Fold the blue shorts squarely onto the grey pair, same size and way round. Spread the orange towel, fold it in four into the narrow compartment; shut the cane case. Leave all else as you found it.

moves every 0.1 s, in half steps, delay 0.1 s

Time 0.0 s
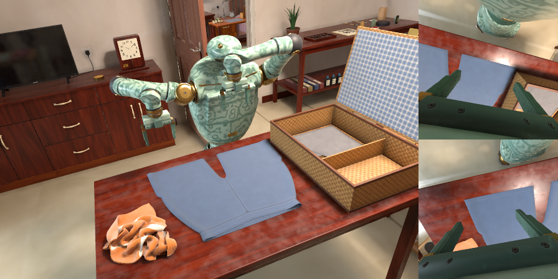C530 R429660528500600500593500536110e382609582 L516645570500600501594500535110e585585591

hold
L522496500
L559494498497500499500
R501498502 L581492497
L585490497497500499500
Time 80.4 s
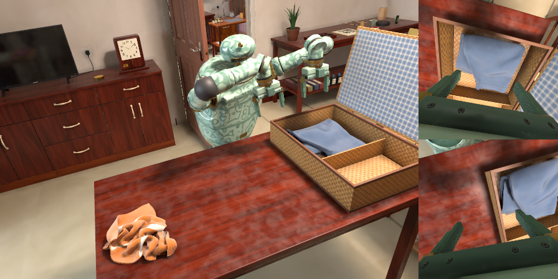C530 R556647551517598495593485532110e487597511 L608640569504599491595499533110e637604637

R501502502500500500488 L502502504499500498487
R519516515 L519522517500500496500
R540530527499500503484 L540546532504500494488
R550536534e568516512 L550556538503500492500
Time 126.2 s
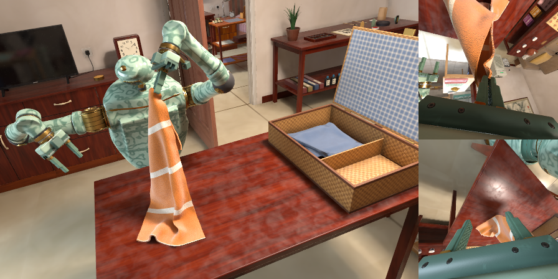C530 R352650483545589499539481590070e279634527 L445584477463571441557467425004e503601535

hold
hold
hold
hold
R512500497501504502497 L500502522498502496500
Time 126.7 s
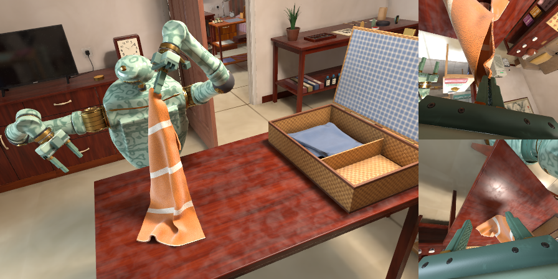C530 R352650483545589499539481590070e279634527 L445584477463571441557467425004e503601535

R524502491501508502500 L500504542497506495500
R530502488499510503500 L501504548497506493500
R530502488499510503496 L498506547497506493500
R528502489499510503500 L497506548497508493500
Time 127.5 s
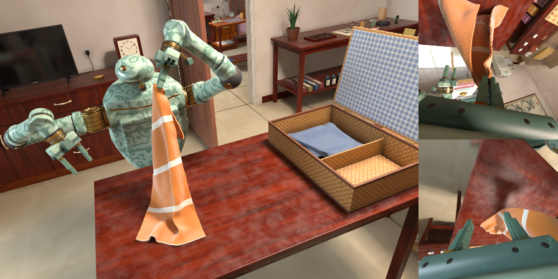C530 R363651477541591493552483584059e284632516 L445587495465572440546458422004e512600542

R528502489499510503500 L498504547498506492500e511496513
R528502489499510503500 L499504549498508492500e512494516
R528502489499510503496 L498504547497508493500
R530502488499510503500 L498504547497508493500
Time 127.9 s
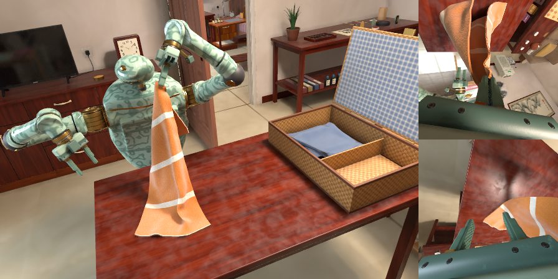C530 R370652474538592490559484579055e288630509 L445588506465573441540454421004e515599546

R530502488499508503500 L502508546498508492500
R532506489498508501500 L516518534498510492500
R535510490498508501496 L531530523500514491500
R537510489499508503500 L539536517501516493500
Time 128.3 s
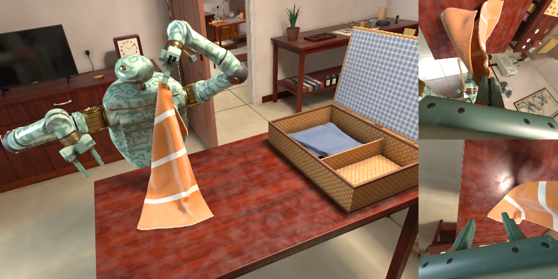C530 R377653472536592487564485575051e293629503 L447591514465573441531450419004e519599551

R536510487499508503500 L539538517500514491500
R537510489499508503500 L539538517500514491500
R535510490496506502497 L537536518500516491500
R534512488496506502500 L539536517500516491500e526546512
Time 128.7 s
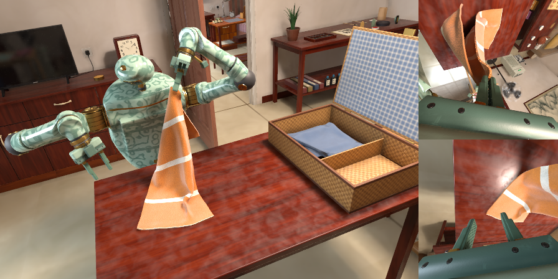C530 R385656469533593485569487571048e299628495 L456600517463575445519448416004e527608554

R534512488499508503500 L539536517500514491500
R537510489499508503500 L538538515500514491500
R537510489496508502497 L537536518500514491500
R537510489496508502500 L538536519499514489500
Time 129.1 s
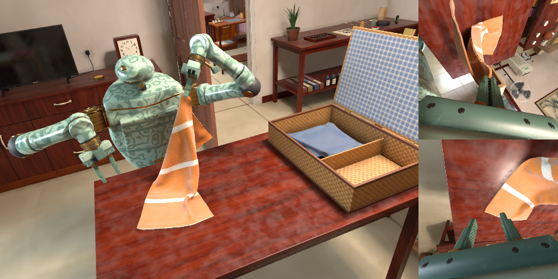C530 R394659466530594482573490567045e307627489 L465608520462577449506447415003e533618558

R535510490499506503500 L539536517499516489500e526536541
R536510487499506503500 L539536517500516491500e523534542
R537510489498508501496 L539536517500514491500e519534540
R537510489496508502500 L539538517500514491500e517536541
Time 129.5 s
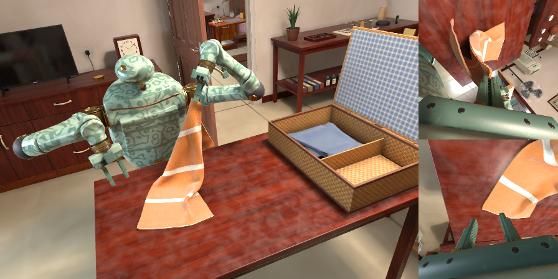C530 R402662463527594479577492563041e315626484 L474616524462579452493446416003e539626566

R534510488496508502500 L539536517500514491500e517530549
R536510487499508503500 L540536518500516491500e517526558
R533510491499506503500 L536534518500514491500e513522556
R522506494 L522520509500508496500e508514534
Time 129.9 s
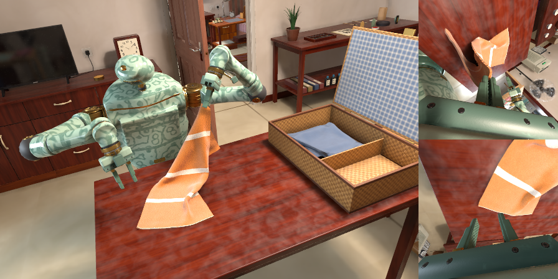C530 R410664461524594477581494558041e324625480 L482625527461581456481447418003e543634577

L506504504e502504508
Re496494502 Le500498500
hold
hold
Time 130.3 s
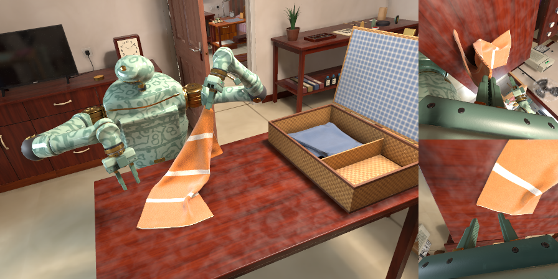C530 R411665460523594476581494558041e327625479 L484626528462582457478447418003e543635582

hold
L498500501499502498500
hold
hold
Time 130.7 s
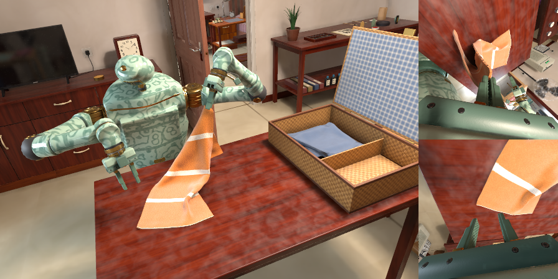C530 R412665460523594476581494558041e327625479 L484626528462582457478447418003e543635582

hold
hold
hold
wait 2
R532508498498504501500
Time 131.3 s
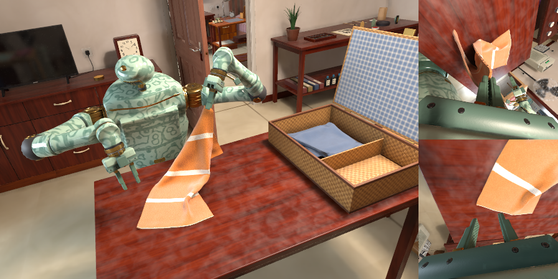C530 R412665460523594476581494558041e327625479 L484626528462582457478447418003e543635582

R566518495496506502500
R581522494495506503500
R580520495494508501500
R578520496494508501500
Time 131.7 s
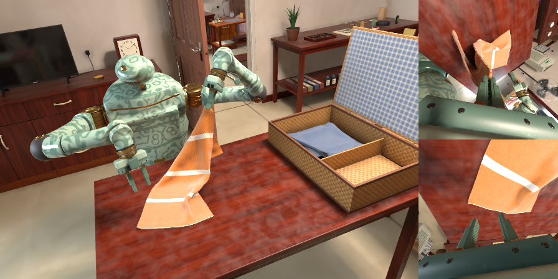C530 R423669459521594474583497555041e339624475 L484627528462582457478447418003e543635582

R580520495494506501500
R580520495494506501500
R578520496495506503500
R580520495496506500500
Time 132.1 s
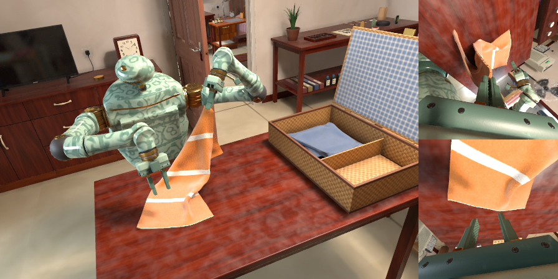C530 R441673458518593469586500551041e358625474 L484626528462582457478447418003e543635581

R580520495496506500500
R579520493494506501500
R577520494494506501500
R565526497494506501500
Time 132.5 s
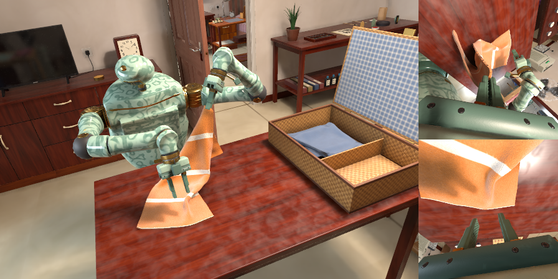C530 R458678456515593466588503546041e377627477 L484626528462582457478447418003e543635581

R550530498495504503500
R544534499495502503500
R544534499495502503500
R544534499495502503500
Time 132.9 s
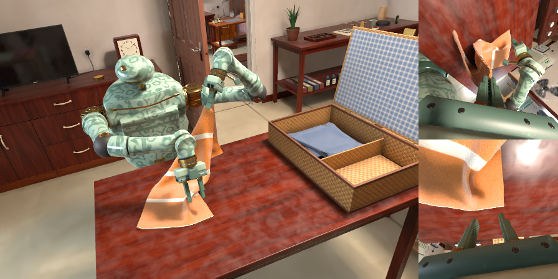C530 R470685456511592462590507543041e391632483 L484626528462582457478447418003e543635582

R541532498496502502500
R524518499
R509504500497500499500
L498498501
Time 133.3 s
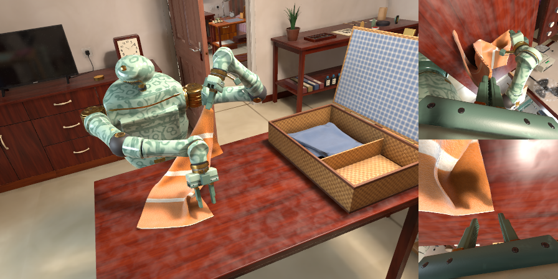C530 R478692456508592461590510542041e402637490 L484627528462582457478447418003e543635582

hold
hold
R498512501
R496526502
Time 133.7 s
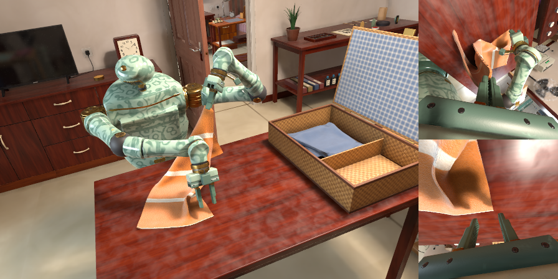C530 R478692456509591460590510542041e402637490 L484626528462582457478447418003e543635582

R497532504
R499528503
R499520503
R498512501
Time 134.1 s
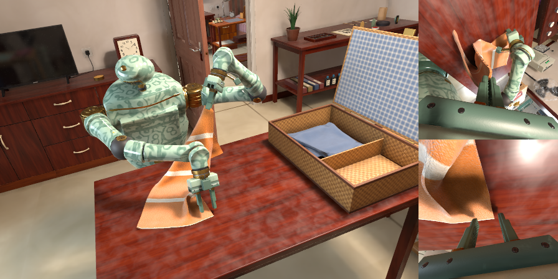C530 R478699456509591460590510542041e402640490 L484626528462582457478447418003e543635582

R498508501
R500506500
R500506500
R498508501
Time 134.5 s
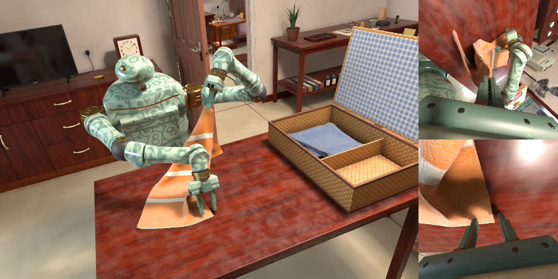C530 R478701456509591460590510542041e402642490 L484626528462582457478447418003e543635582

hold
hold
hold
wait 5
R497498499500500500495
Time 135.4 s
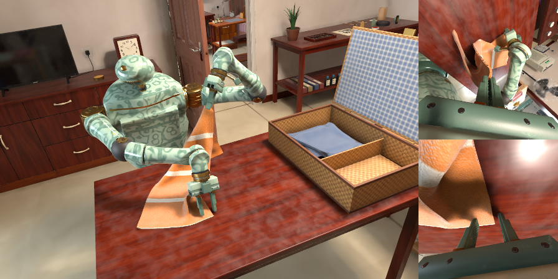C530 R478702456509591460590510542041e401642490 L484626528462582457478447418003e543635582

R495498498499500503489
R492500497
R495500498499500503493
R495500498
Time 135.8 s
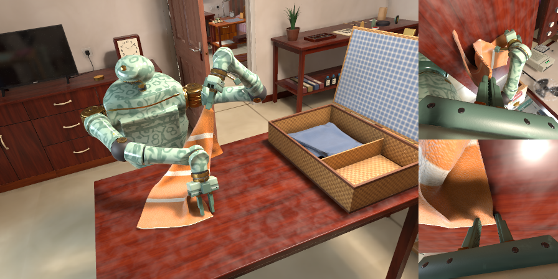C530 R477702455508591459590511542023e401642490 L484626528462582457478447418003e543635582

R493500499500500500494
R493500499498500501500
R495500498499500503494
R495500498
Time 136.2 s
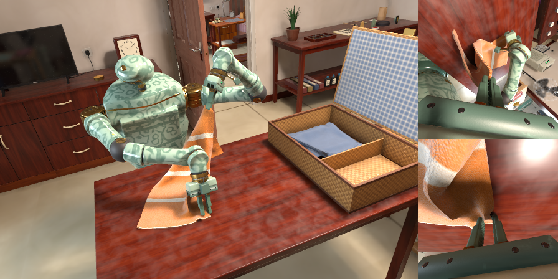C530 R476702455507591459590512542012e400642489 L484626528462582457478447418003e543635582

R495500498501500502496
R493500499499500503500
R496502500499500503495
R495502498
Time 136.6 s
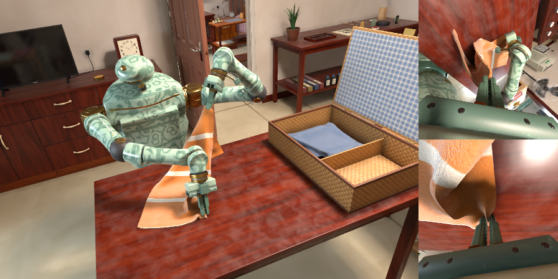C530 R474702455505591458590514542004e400642489 L484626528462582457478447418003e543635582

R495502498
R495502498
hold
hold
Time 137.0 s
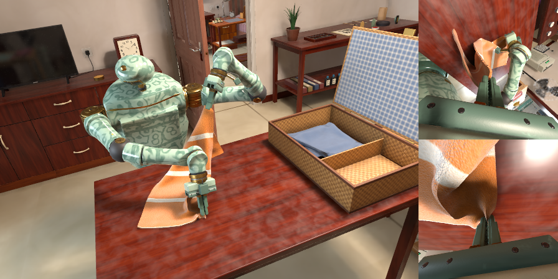C530 R474702454505591458590514542004e400642489 L484626528462582457478447418003e543635582

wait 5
R496486500502502499500
R492468502503504496500
R492458502503504496500
R493458503503504496500
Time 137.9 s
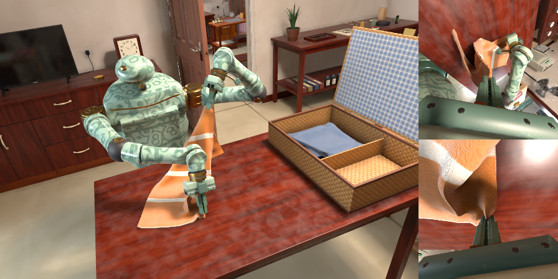C530 R473699454505591459591513540004e398640487 L484626528462582457478447418003e543635581

R493460503505506496500
R494460501505504496500
R495460503503504496500
R495462503503504496500
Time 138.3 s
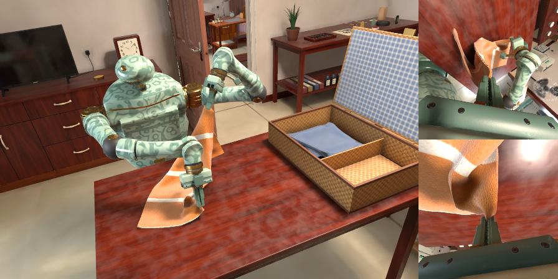C530 R472690455507592461592509538004e396635486 L484626528462582457478447418003e543635582

R495478503
R498492501502502499500
hold
hold
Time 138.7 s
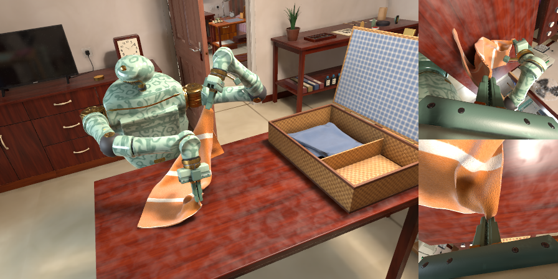C530 R471685455507592463593507536004e395633485 L484626528462582457478447418003e543635582

hold
hold
hold
R481478502502508495500e479480488 L506496499499504498500
R464458504506518488500e456466479 L511492495498506496500e503492507
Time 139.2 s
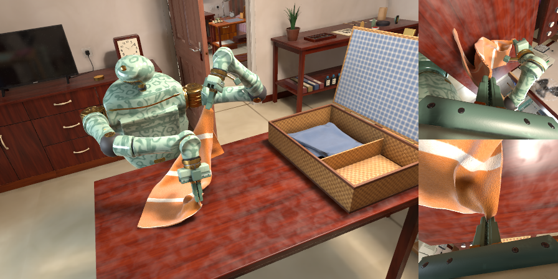C530 R471685455507593463593507535004e395633485 L485626528462582457477447419003e543635582

R458452505506522486500 L511490495497506495500e503490510
R460452504507522488500 L513492494497506495500e503492510
R460452504506522488500 L513492494497508495500e502490508
R460452504506522488500 L513492496497508495500e502492508
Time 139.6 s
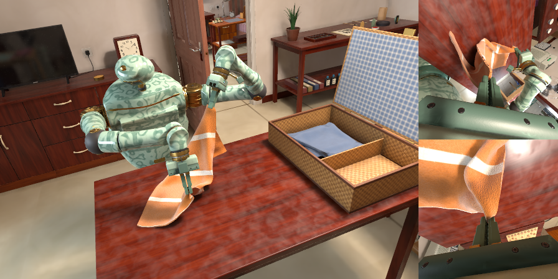C530 R462674455511593465598496520004e384625480 L488625526462582458471446421003e544634583

R459452502507522488500 L512492497497508495500e502492508
R459450502507522488500 L513492494497508495500e501490506
R459450502506522488500 L513490494496506495500e501488511
R460450504506524488500 L511490495496506495500e501488511
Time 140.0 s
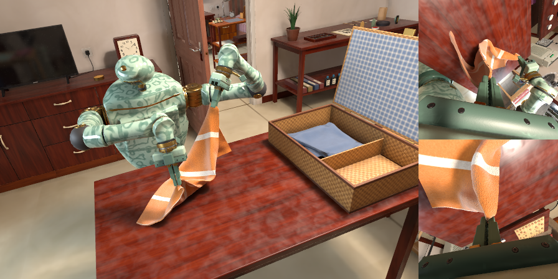C530 R454663456514593466599486504004e374619478 L491623525463583458465446424003e544631584

R460450504507524488500 L512492497497508495500e500490504
R459450502506522486500 L514492493497508495500e501492506
R461452503505522487500 L513492494497506495500e501492506
R461452503506522488500 L513492496497506495500e500492504
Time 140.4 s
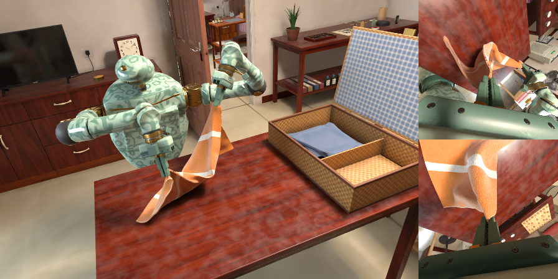C530 R445653456518593467596477487004e364612478 L493622523463583458459445427003e544629586

R461452503506520488500 L513492496496508495500e500490509
R460452504507520488500 L513492494496508495500e499488507
R454460511508520489500 L509492496497508493500e500490504
R449468514508520489500 L510492497495506494500
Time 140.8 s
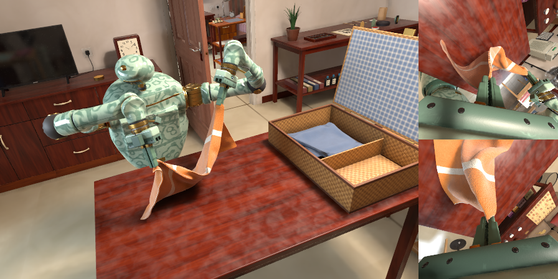C530 R436642457522592468591469471004e354606479 L496620522464584458453445431003e544627588

R447470514508520489500 L510492497495506494500
R446470517509520491500 L510492497495508494500
R446472517509518491500 L510492497495508494500
R446472517509518491500 L510492497495508494500
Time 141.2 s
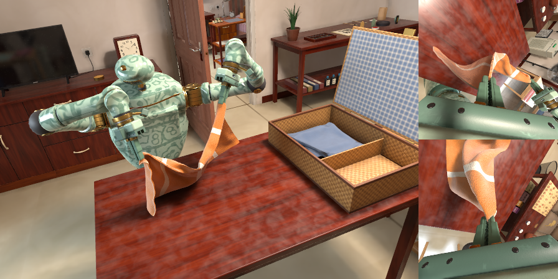C530 R425636460524592470583464456004e342602482 L499619521466584457447445435003e544626587

R448472516511518490500 L510492497494508492500
R448472516511518490500 L511492499496508491500
R447470514509520491500 L510492497497508493500
R445470515509520491500 L510492497495506494500
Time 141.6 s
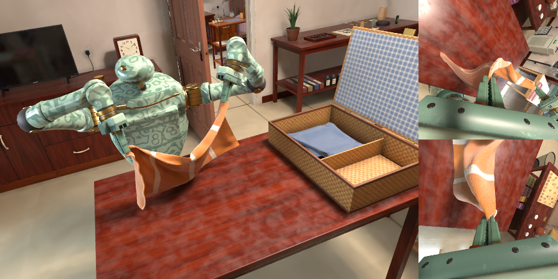C530 R413629463528592473573462443004e330600486 L501617520468584456440446441003e543625587

R448472516509518491500 L510494497495506494500
R448472516509518491500 L510494497495508494500
R448470516509520491500 L510492497495508494500
R448470516509518491500 L511492499495508494500
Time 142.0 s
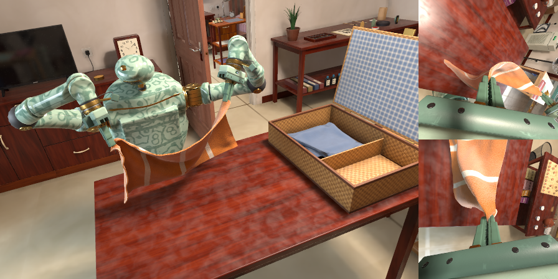C530 R401623466530592475561461431004e319599491 L504616519469583454435446446003e543625586

R448472516509518491500 L511492499495508494500
R447472514509520491500 L510492497495506494500
R447472514511520490500 L509492496495506494500
R451472514509516491500 L510492497495508494500
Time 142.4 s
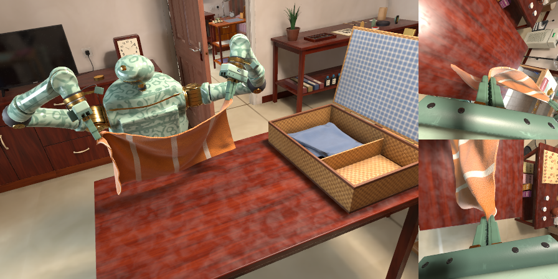C530 R390617469534591476547462420003e309600498 L506614518470583453430447452003e543625585

R471482509506510495500
R491494504
L500500500499500498500
hold
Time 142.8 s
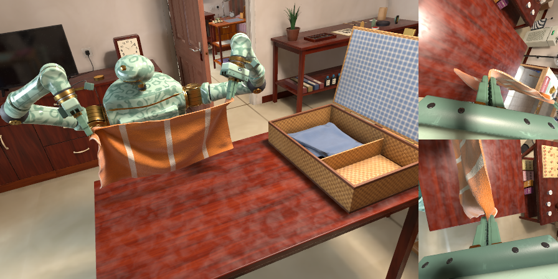C530 R384614471535591478541463416003e304598504 L507614518471583452428448454003e543625585

hold
hold
hold
hold
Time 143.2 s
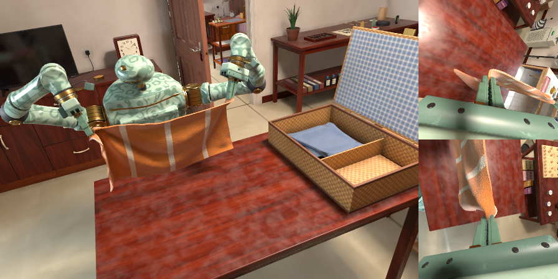C530 R384614471535591477541463416003e304598504 L507614518471583452427448454003e543625585

hold
hold
hold
hold
